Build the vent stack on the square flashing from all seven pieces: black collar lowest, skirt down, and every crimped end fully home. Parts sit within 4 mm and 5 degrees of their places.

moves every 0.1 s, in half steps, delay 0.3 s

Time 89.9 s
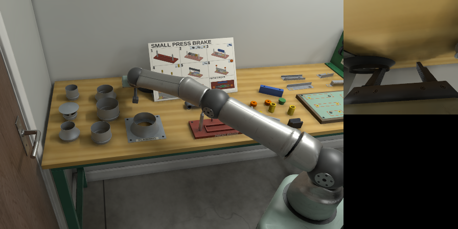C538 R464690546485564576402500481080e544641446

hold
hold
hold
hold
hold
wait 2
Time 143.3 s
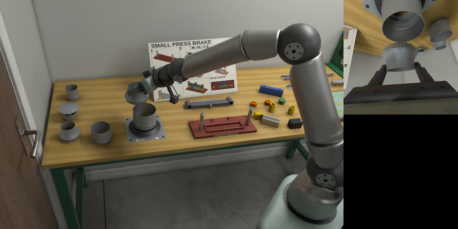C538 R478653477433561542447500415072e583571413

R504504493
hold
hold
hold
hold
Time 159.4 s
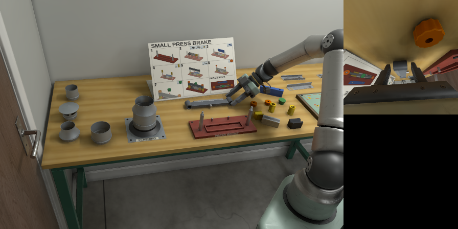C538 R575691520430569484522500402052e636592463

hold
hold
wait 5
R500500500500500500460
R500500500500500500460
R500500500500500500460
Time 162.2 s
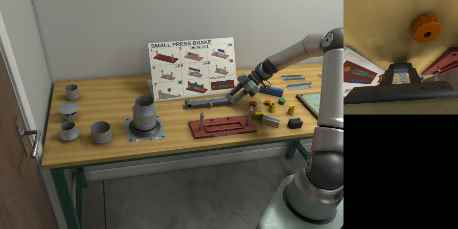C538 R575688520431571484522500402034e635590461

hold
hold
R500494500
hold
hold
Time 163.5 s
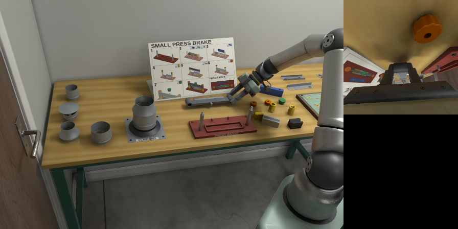C538 R575688520430570484522500402034e636591462

hold
hold
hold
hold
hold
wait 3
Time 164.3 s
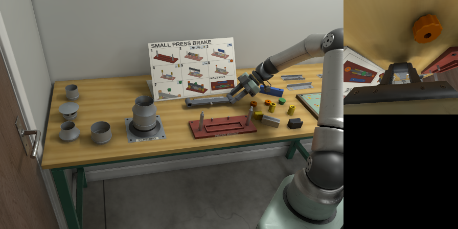C538 R575688520430570484522500402034e636591462

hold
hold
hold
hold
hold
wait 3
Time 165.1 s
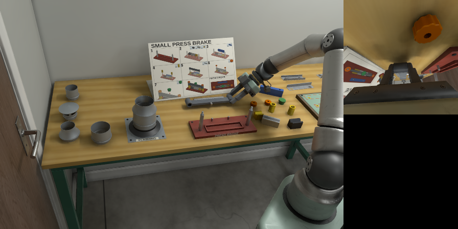C538 R575688520430570484522500402034e636591462

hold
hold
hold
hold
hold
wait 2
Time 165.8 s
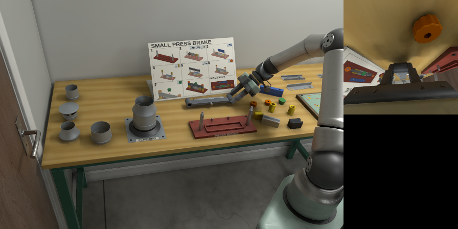C538 R575688520430570484522500402034e636591462

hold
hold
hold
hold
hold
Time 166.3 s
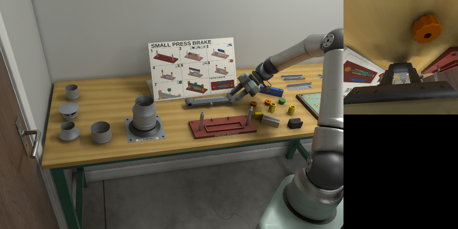C538 R575688520430570484522500402034e636591462

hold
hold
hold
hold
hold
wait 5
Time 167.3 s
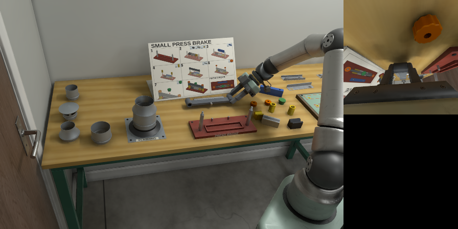C538 R575688520430570484522500402034e636591462

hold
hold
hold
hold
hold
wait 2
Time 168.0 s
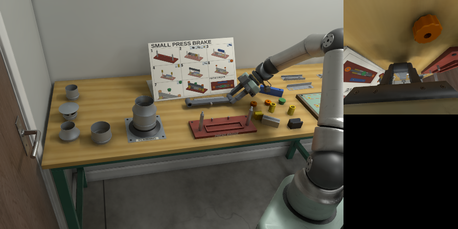C538 R575688520430570484522500402034e636591462

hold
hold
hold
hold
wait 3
R490486499
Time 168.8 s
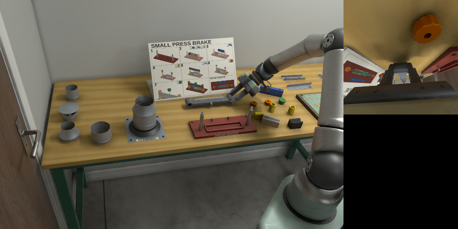C538 R575688520430570484522500402034e636591462

R474478498499500507500
R450474494
R430474492499502507500
R412474491499504507500
R402476490499506507500
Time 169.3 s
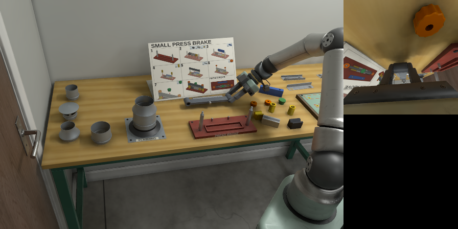C538 R571686520430570484521500402034e633589461

R399478490499506507500
R398478491499506507500
R399480493499506507500
R399480493497508509500
R398482494499508507500
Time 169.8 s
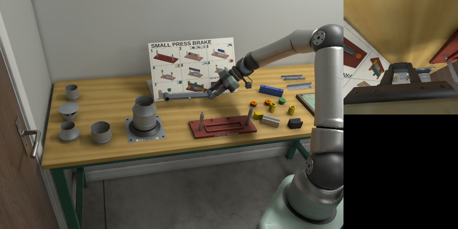C538 R545681518429570489516500401034e621587460

R398484494499508507500
R398482494499508507500
R399482495499510507500
R398484494500510508500
R398484494500508508500
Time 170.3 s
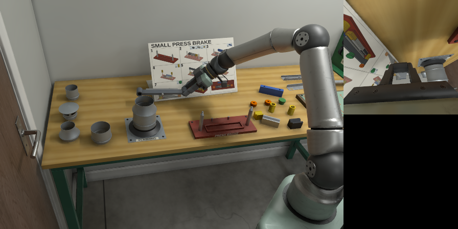C538 R516677516428569494507499400034e606589460

R398484497500508506500
R397486498500508506500
R397484496500508508500
R398486497500508508500
R397486498502508507500
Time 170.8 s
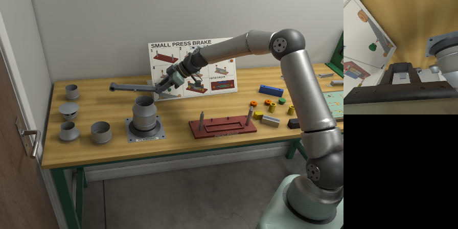C538 R488675514428570501497499400034e587594457

R398488500502508507500
R397488501502508510500
R398488503502506510500
R407492502502504507500
R421494502503504508500
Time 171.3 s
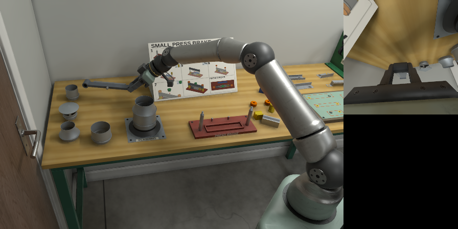C538 R459673512429570507488498401034e566607453

R442498503
R463500504
R482498508
R493494507502502507500
hold
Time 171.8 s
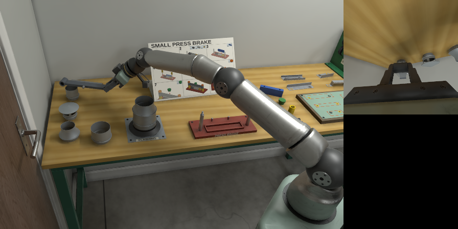C538 R438674511428569510485499401034e551628450

hold
hold
hold
R497490503
R494488503503500506500
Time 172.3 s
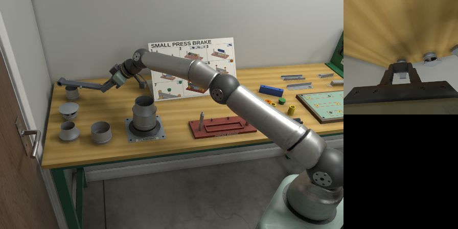C538 R437675512428569511484499401034e550629450

R494490503
hold
hold
hold
hold
hold
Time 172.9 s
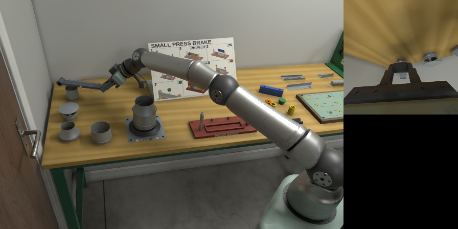C538 R437674512429569511484500401034e550630450

hold
hold
hold
hold
hold
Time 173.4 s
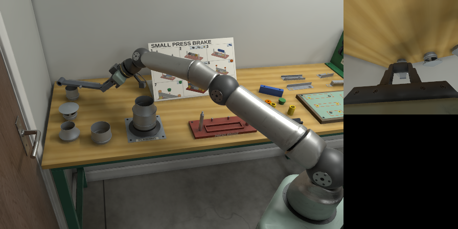C538 R437674512429569511484500401034e550630450

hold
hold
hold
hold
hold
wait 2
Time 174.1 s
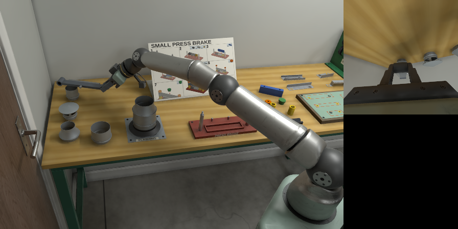C538 R437674512429569511484500401034e550630450

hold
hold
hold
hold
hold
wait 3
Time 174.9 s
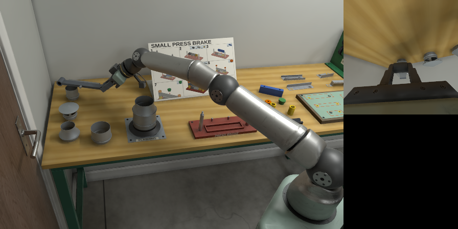C538 R437674512429569511484500401034e550630450

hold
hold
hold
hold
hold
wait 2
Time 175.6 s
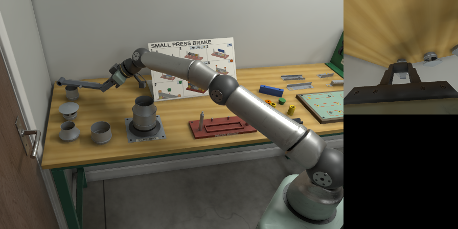C538 R437674512429569511484500401034e550630450

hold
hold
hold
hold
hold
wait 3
